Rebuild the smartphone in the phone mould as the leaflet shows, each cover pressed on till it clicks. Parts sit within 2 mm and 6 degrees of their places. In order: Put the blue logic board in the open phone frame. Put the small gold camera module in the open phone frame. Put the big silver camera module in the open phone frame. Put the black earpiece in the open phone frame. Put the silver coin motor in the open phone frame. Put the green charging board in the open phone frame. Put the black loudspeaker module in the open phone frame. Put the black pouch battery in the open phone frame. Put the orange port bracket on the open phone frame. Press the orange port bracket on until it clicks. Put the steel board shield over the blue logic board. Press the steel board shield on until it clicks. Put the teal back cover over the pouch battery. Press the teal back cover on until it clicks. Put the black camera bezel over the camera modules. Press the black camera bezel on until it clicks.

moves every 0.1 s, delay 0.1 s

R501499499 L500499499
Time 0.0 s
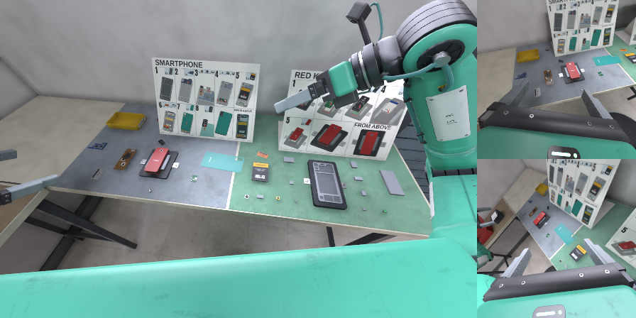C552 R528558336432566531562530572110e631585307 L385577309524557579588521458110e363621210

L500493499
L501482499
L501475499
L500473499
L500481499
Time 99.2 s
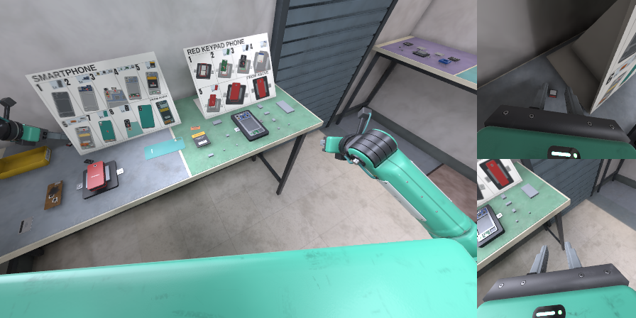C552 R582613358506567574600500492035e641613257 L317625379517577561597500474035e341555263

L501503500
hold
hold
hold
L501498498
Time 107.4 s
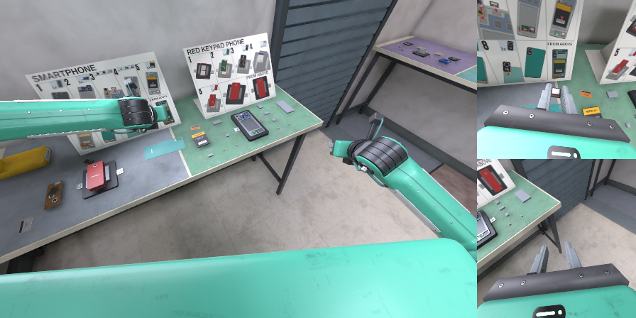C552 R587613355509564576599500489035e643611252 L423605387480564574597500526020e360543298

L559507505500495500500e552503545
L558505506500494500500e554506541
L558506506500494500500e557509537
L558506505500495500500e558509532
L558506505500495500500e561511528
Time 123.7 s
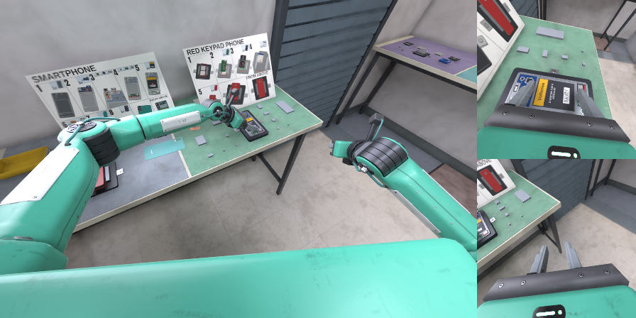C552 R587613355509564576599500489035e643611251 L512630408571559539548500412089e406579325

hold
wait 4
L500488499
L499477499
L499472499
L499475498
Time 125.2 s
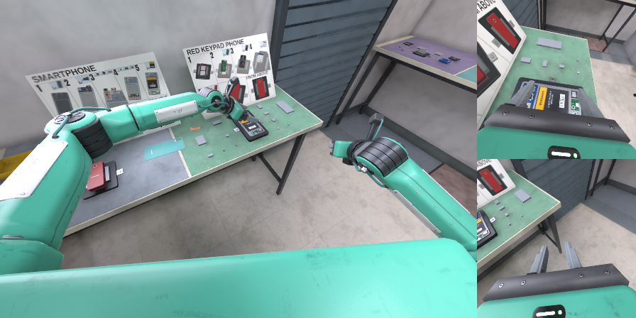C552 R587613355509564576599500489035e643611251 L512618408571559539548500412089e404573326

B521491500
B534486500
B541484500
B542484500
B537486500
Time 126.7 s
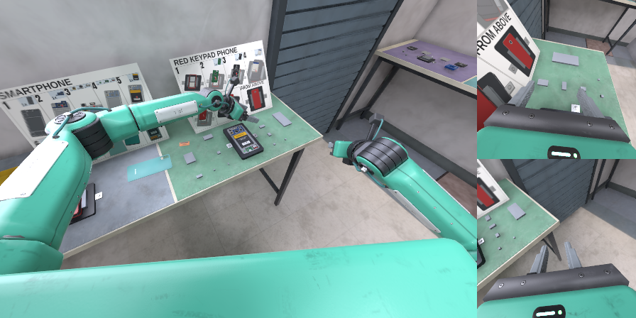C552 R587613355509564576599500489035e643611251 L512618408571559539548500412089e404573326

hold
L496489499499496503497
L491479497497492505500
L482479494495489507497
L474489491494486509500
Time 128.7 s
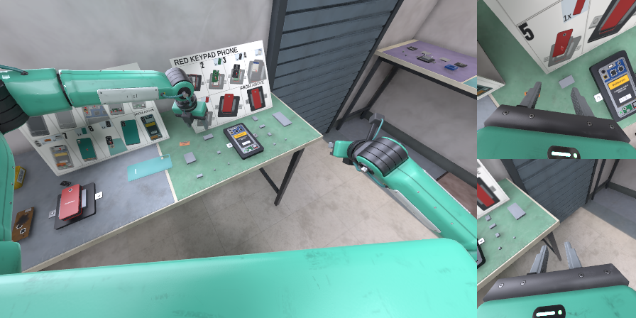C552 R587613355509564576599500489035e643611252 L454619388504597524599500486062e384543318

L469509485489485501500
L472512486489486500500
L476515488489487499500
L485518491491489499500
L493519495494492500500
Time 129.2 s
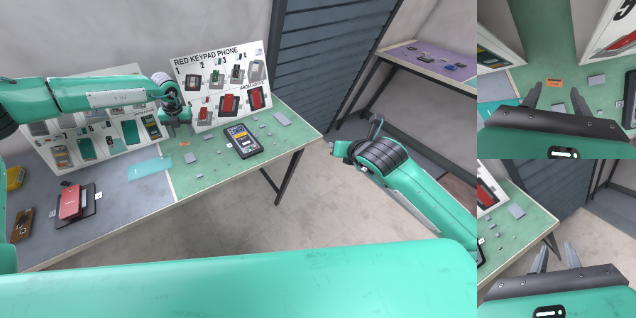C552 R587613355509564576599500489035e643611252 L440626381500600504599499513059e378546314

L498512497497496500497
L499503498500499500497
L499499499
hold
hold
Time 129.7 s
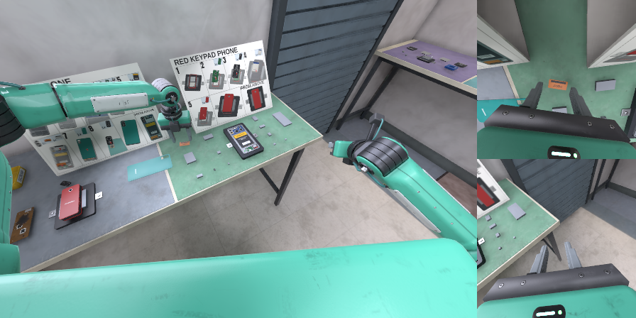C552 R587613355509564576599500489035e643611252 L439630380500600500598500518056e379549315

hold
L500499499
hold
hold
hold
hold
L500499500
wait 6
L500505498
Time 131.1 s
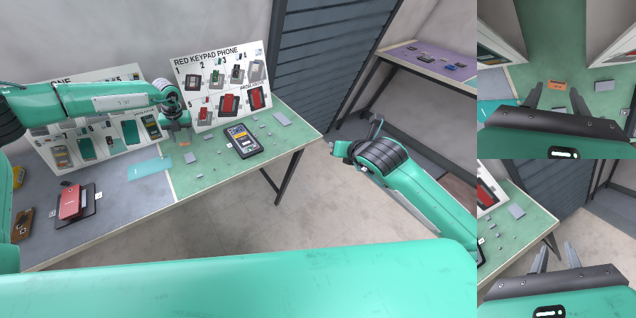C552 R587613355509564576599500489035e643611252 L439630380500600500598500518056e379549315

L501511498
L501513498500499499500
L501511499
L500509499
L500507499
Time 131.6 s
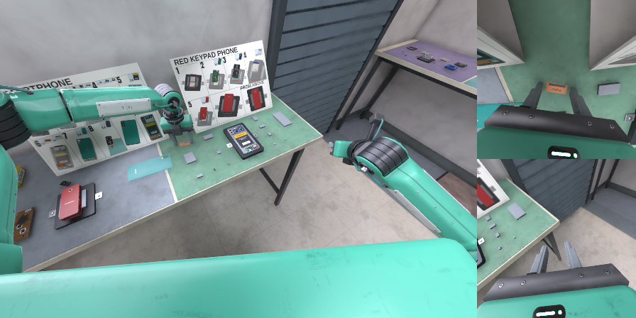C552 R587613355509564576599500489035e643611252 L439635380501600500598499519056e379552315

hold
hold
hold
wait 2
L499507498499500500485
L499506499
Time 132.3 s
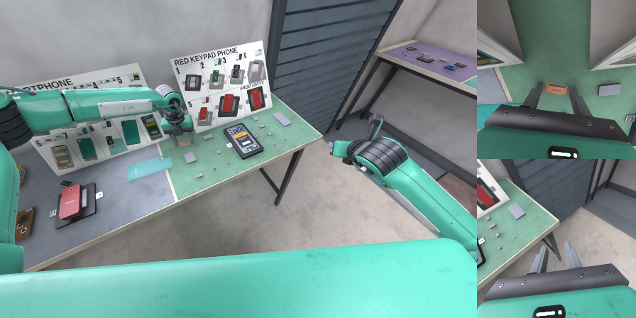C552 R587613356509564576599500489035e643611252 L439635381500600500598499519056e380552316

L499506499
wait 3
L499505499
L499503499
L499501499
L499499499
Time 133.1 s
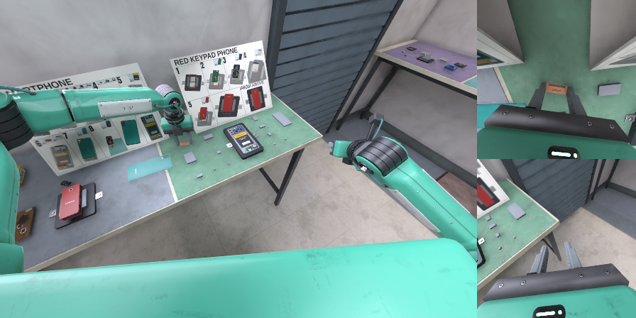C552 R587613356509564576599500489035e643611252 L439635380501600500598499519043e380552316

L499497499e502495501
L499495499
L500492498
L500491499
L499493499
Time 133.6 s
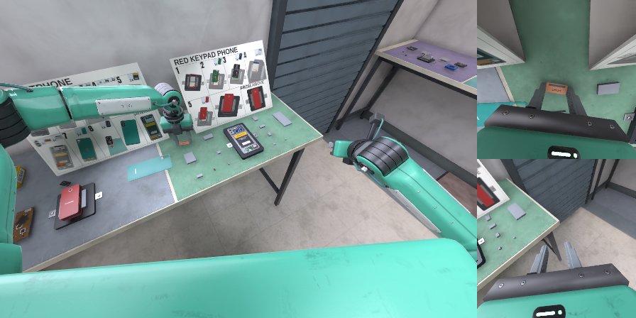C552 R587613355509564576599500489035e643611252 L440634380501600499598500519043e380550315

L499495499
hold
hold
hold
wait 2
L500491499500505500500
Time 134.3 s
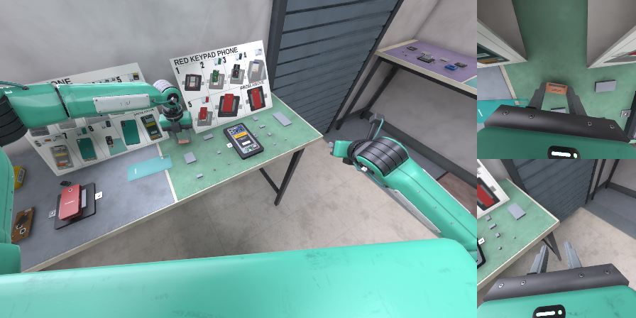C552 R587613355509564576599500489035e643611252 L439632380500600499598500519043e379549315

L501484499500511500500
L505482498500515500500
L508485497500517500500
L511488497500518500500
L513491497500518500500
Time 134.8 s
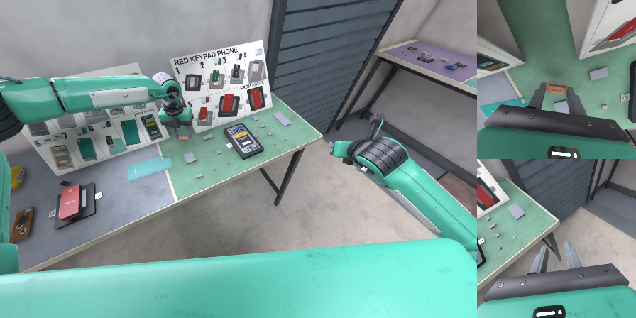C552 R587613355509564576599500489035e643611252 L442625379500600499600500498043e380546315

L514493497500519500500
L515495497500519500500
L516496496500518499500
L516497496500518499500
L516498496500518500500
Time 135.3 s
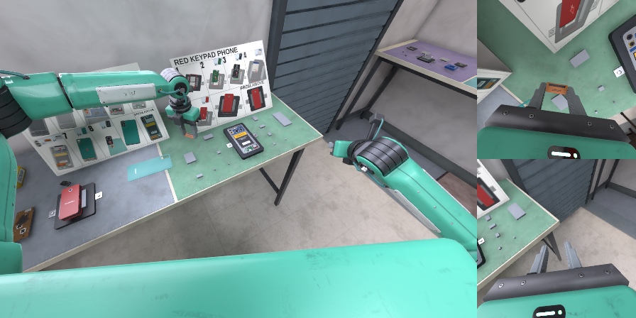C552 R587613355509564576599500489035e643611252 L450622378500600499593500464043e383545318

L516498496500518500500
L517498496500519500500
L517498496500519500500
L516499496500518500500e513498507
L516499496500518500500
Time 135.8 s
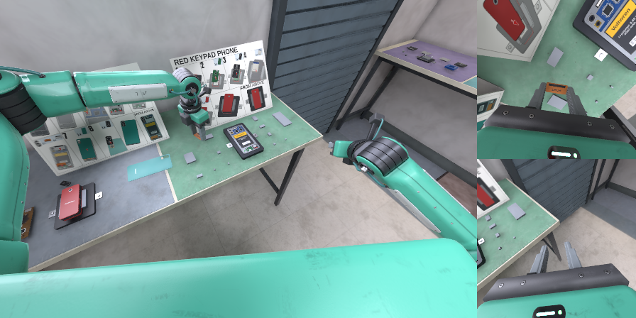C552 R587613355509564576599500489035e643611252 L459621377500600499575500434043e389546321

L517498496500518500500
L517499496500518499500
L516499497500519499500
L516499496500519500500
L517498496500518500500
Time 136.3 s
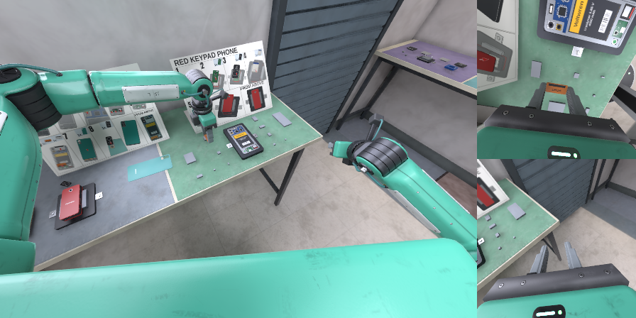C552 R587614355509564576599500489035e643611251 L470621375500600499544500410043e396546324

L517498496501518500500
L517498497501518500500
L517499496500518499500
L517499496500519499500
L516499496500519500500
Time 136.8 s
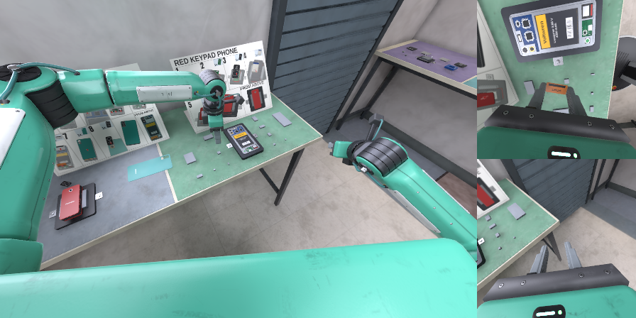C552 R587614355509564576599500489035e643611251 L479621373500600500510500401043e403547327

L516499496500518500500
L517499496500518500500
L517498496500518500500
L517498496500518500500
L516499496500519499500
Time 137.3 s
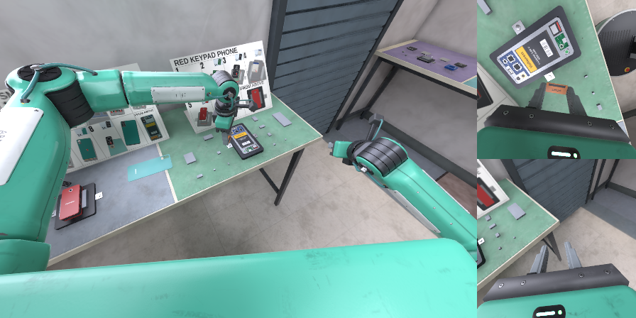C552 R587614355509564576599500489035e643611251 L488621372499600500479500402043e408548329

L516499496500519499500
L516500496500518500500
L516500496500518500500
L515501497500518500500e515501503
L515502497501518500500e515502503
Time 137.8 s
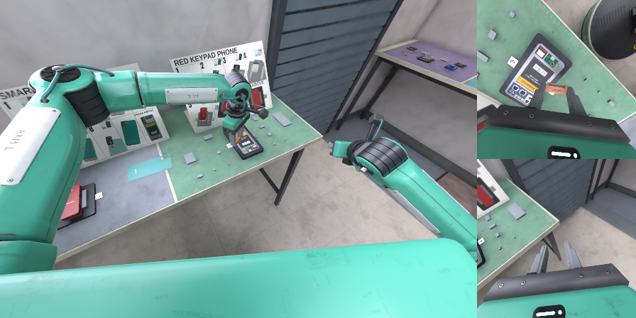C552 R587614355509564576599500489035e643611251 L497621370500600500446500416043e416549331

L514503496501518500500e515503503
L513505496500519499500
L510509497500518499500
L508511498500516500500
L505512498500513500500
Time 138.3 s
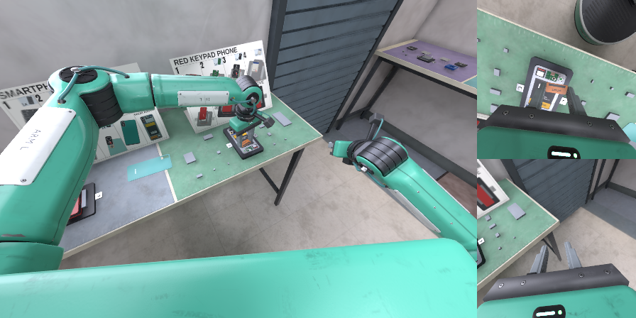C552 R587613355509564576599500489035e643611252 L505624369500600501420501440043e422551332

L502511498500509500500
L499507499
L499502499500501500500
L499499499
hold
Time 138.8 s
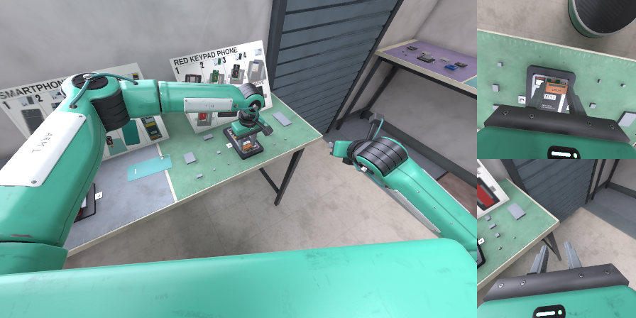C552 R587613355509564576599500489035e643611252 L506629369500600500413500452043e424554332

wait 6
L501502498500501499500
L502505497
L502505498
L501504499501500500500
hold
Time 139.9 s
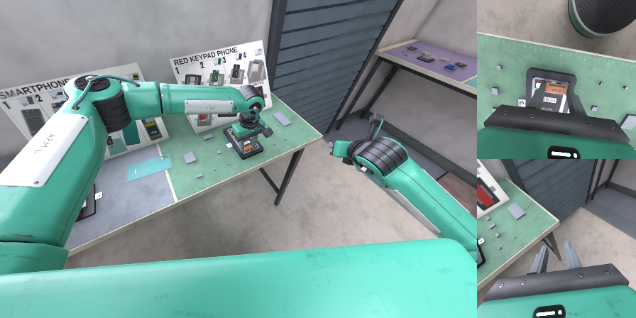C552 R587613355509564576599500489035e643611252 L507630369501600500412501452043e424555332

hold
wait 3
L499499499500500500507
hold
hold
hold
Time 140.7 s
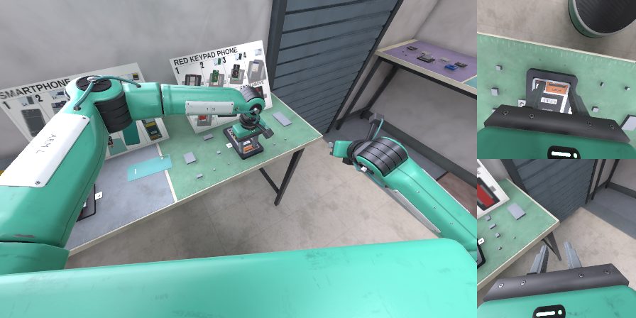C552 R587613355509564576599500489035e643611252 L507631369500600501412501452050e425555332

L499498499
L499496499
L499495499
hold
hold
hold
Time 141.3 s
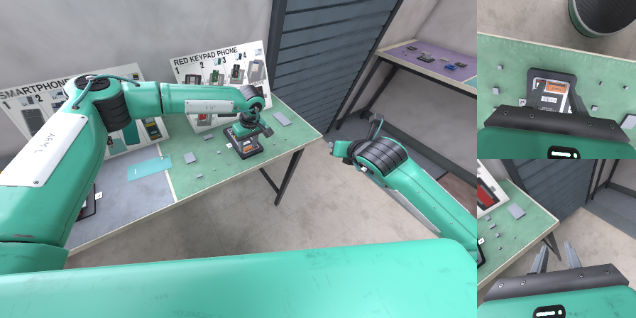C552 R587613355509564576599500489035e643611252 L507630369501600501412501452050e424555332

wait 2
L499499499500500500494
hold
L499499498500500500494
hold
L499499499500500499494
hold
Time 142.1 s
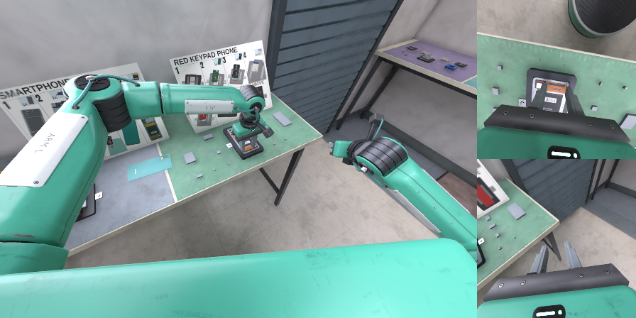C552 R587613355509564576599500489035e643611252 L507630368500600501412501452038e424555332

L500499499500500500494
L500499499
L499499499500500500494
hold
L499499499501500500494
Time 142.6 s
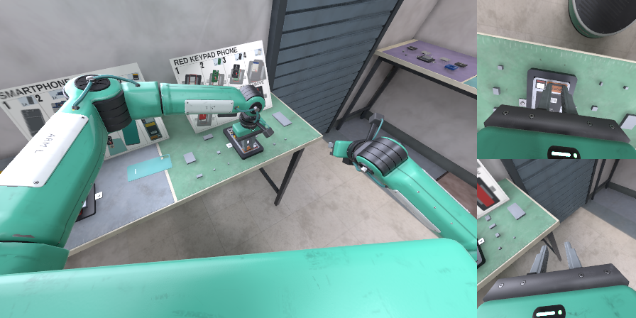C552 R587613355509564576599500489035e643611252 L507630369501600500412501452020e424555332

hold
L500499499500500500496
hold
L499499499500500500497
hold
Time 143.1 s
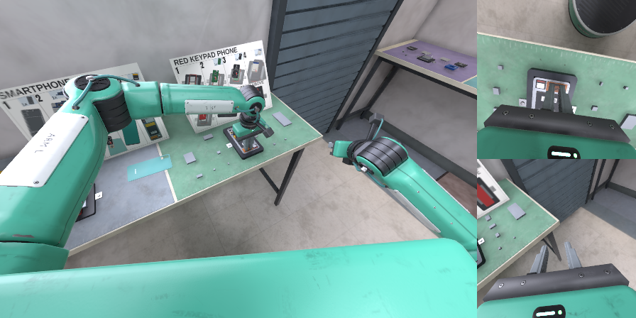C552 R587613355509564576599500489035e643611252 L507630369501600501412501452009e424555332

L499499499500500500497
hold
hold
hold
L499500499
L499501499
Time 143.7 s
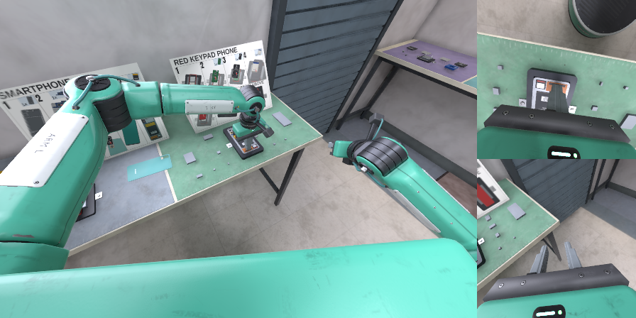C552 R587613355509564576599500489035e643611252 L507630369501600501412501452000e424555332

L499502499
L499502498
L499502498
hold
hold
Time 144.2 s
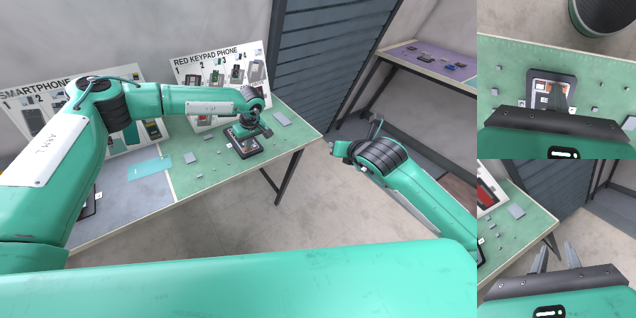C552 R587613355509564576599500489035e643611252 L507631369501600501412501452000e424555332

hold
L500501499
hold
hold
L499503499
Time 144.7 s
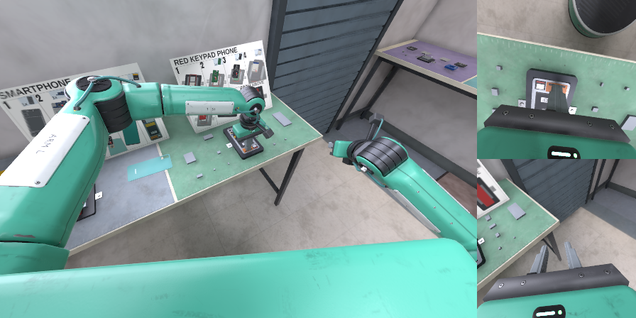C552 R587613355509564576599500489035e643611252 L507631369500600501412501452000e425555332

L499504499
L499505499
L499507499
L499508499
L499509499
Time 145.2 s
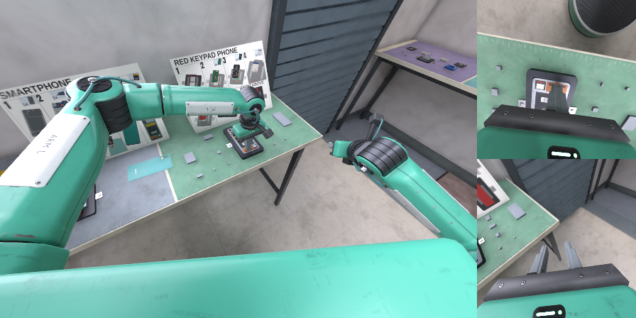C552 R587613356509564576599500489035e643611252 L507631369501600501412501452000e425556333

hold
L500509498
hold
hold
hold
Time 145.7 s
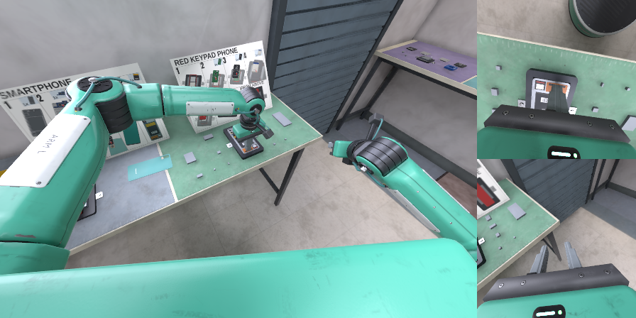C552 R587613356509564576599500489035e643611252 L508631369500600501412501452000e425556333

hold
hold
hold
L499510498
hold
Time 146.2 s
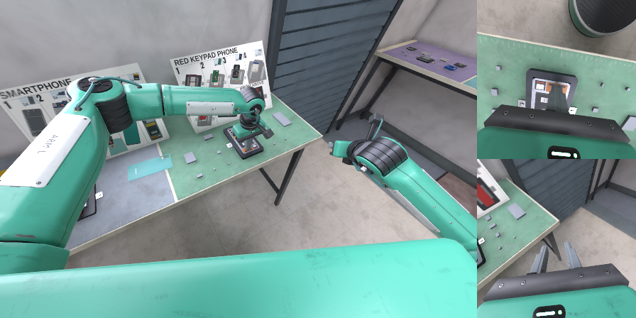C552 R587613356509564576599500489035e643611252 L508631369500600501412501452000e425556333

L499512498
hold
hold
hold
hold
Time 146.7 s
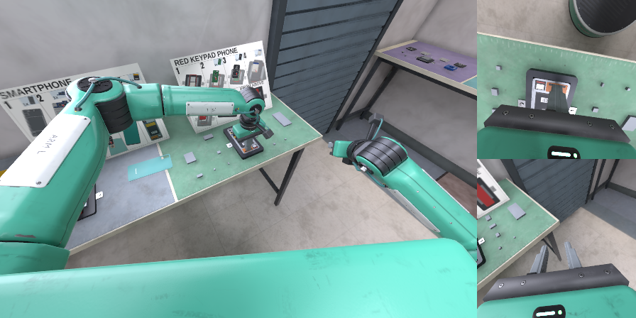C552 R587613356509564576599500489035e643611253 L508631369501600501412501452000e425556333

hold
L499514498
hold
L499515498
L499516498
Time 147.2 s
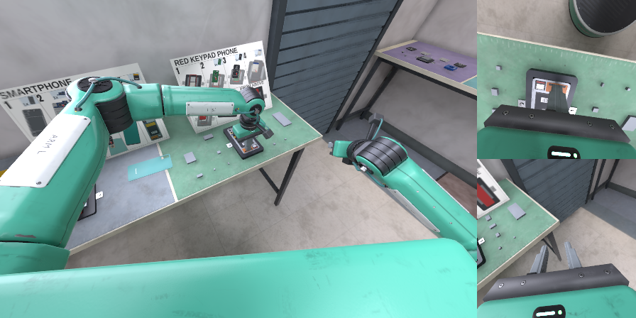C551 R587613356509564576599500489035e643611253 L508631370501600501412501452000e425556333

hold
hold
hold
hold
hold
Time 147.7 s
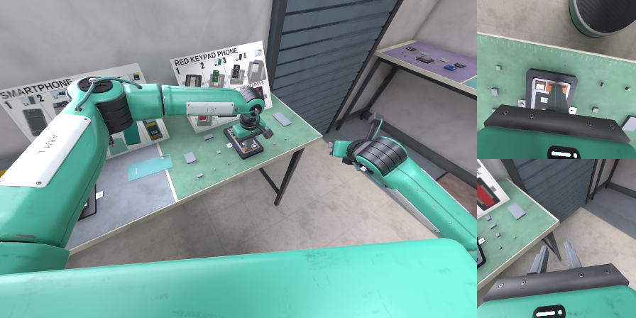C551 R587613356509564576599500489035e643611253 L508631370501600501412501452000e425556333

L499510498
L499504498
L499499498
L499494498
L499489498
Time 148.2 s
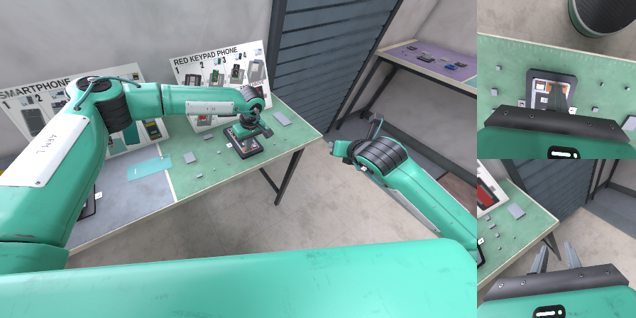C552 R587613355509564576599500489035e643611252 L507631369500600500412501452000e425555332

L499486499
L499491499
hold
hold
hold
hold
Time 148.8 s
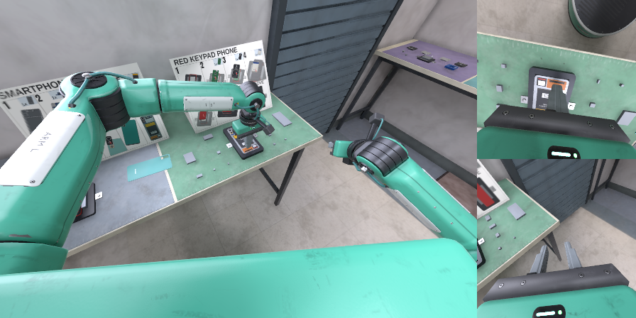C552 R587613355509564576599500489035e643611252 L507627369501600501412501452000e424553332

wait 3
L495486496500495500540
L488475493500489500540
L476476487501484500540
L466484481500481500524
L459492478500479500500e459489489
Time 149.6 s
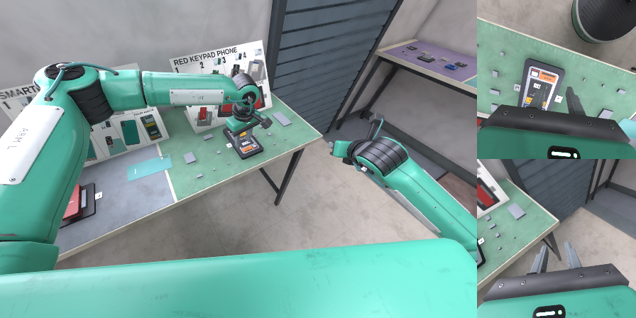C552 R587613355509564576599500489035e643611252 L498618363500600501425501434045e413547330

L456497477500479500500e459490487
L456499476499479500500
L456500475499479500500
L455501475500480500500
L455501475500480500500
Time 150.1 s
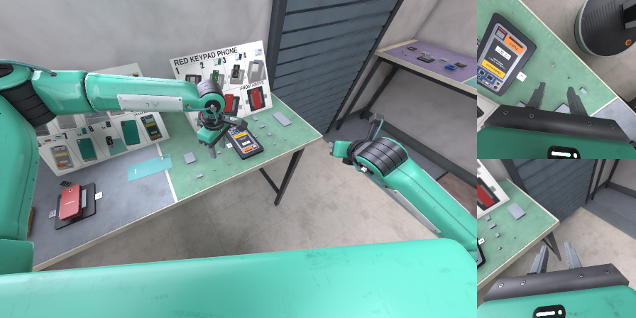C552 R587614355509564576599500489035e643611251 L477618352500600501453501412045e394544323

L455501475499479500500
L455500475499479500500
L455500475500480501500e462498470
L455500475500480501500e463497467
L456501475499480500500
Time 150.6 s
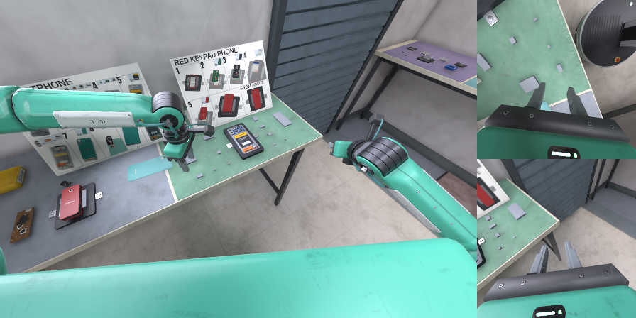C552 R587613355509564576599500489035e643611252 L451618338500600501494501400045e367543305

L456501476499479500500
L456501476500479500500
L456500475500480501500
L456500475500480501500
L456500475500480500500e473505448
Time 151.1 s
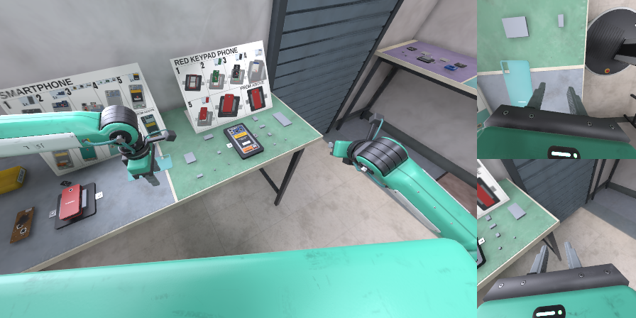C552 R587613355509564576599500489035e644611252 L429619326500600501529501404045e351546286

L456500476500480500500
L457500476499479500500
L457501476499479500500
L457501476500480501500
L457500475500480501500
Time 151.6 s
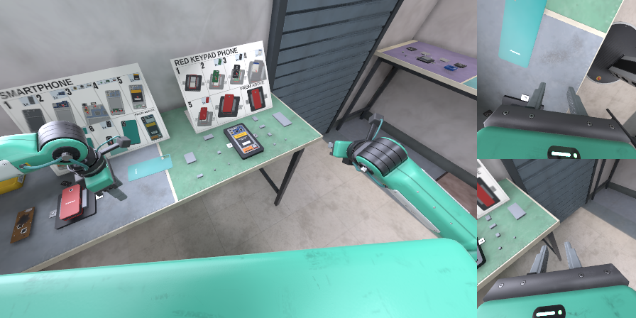C552 R587613356509564576599500489035e644611252 L403620312500600501566501425045e337553248

L456500476500479501500
L457500476500479500500
L457501476500480500500
L457501476500480501500e507514448
L457500476499480501500e509516452
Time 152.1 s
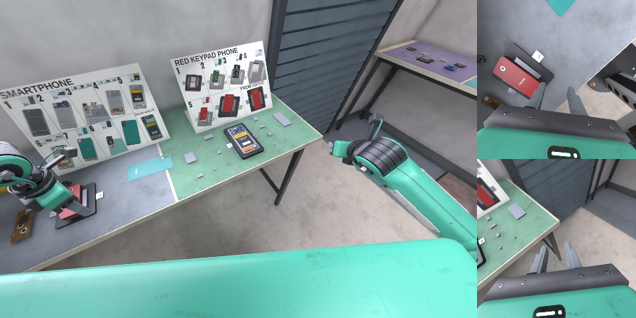C552 R587613356509564576599500489035e644611252 L381620300500600501588500453045e337558222

L457500477500480501500
L456500477500479501500
L457500476500479500500
L457500476500480500500e514511468
L457501476499480501500e513512472
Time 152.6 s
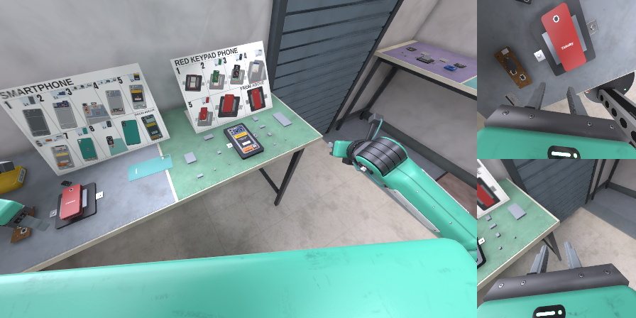C552 R587613356509564576599500489035e644611252 L357621287500600500600500490045e343565198

L457501476500480501500
L457501476500480501500
L458502477500479501500e510505483
L461507478500480500500e508505488
L466512481500481500500e506503491
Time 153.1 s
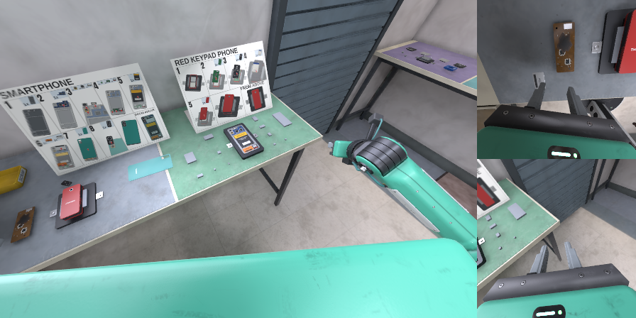C552 R587613356509564576599500489035e643611253 L334622274500600500596500529045e350569185

L477517487500485501500e504503494
L489520493500490501500e502502497
L497513497500495501500e500501501
hold
hold
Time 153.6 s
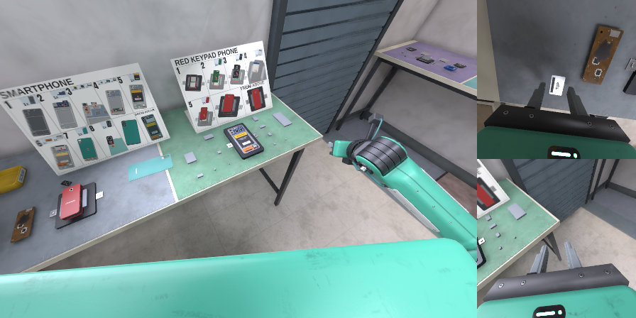C552 R587613356509564576599500489035e644611253 L325631270500600500588500548045e352571182

L501499499500500500500
hold
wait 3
L501498499
L502498499
hold
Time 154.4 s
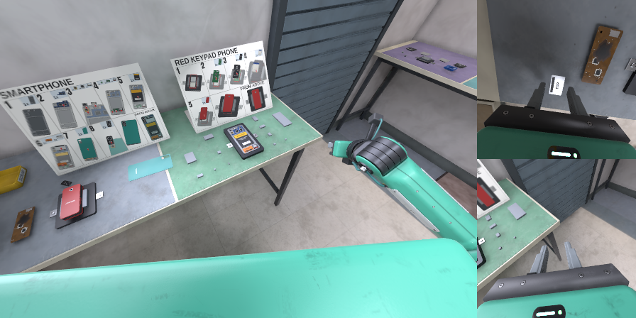C552 R587613356509564576599500489035e644611253 L325630270500600499588501548045e352571182

L501499500
hold
hold
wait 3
L501505497
L502510496501499500500
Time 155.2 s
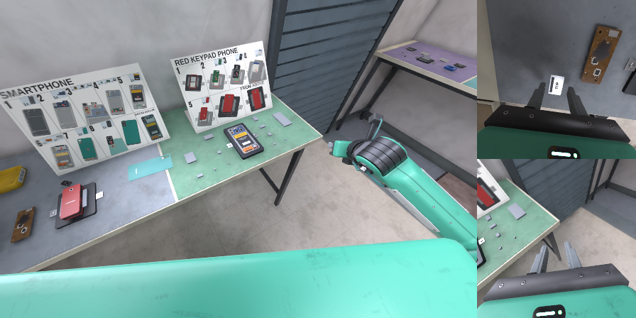C552 R587613356509564576599500489035e644611253 L325631270500600500588501548045e352571182

L502513496
L501513497501500499500
L501511499e501504499
L501507499
hold
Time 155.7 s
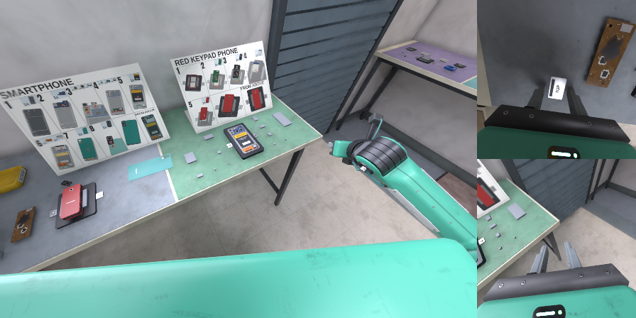C552 R587613356509564576599500489035e643611253 L325636269500600501588500548046e352571181

hold
hold
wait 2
L501505499500500500484
hold
hold
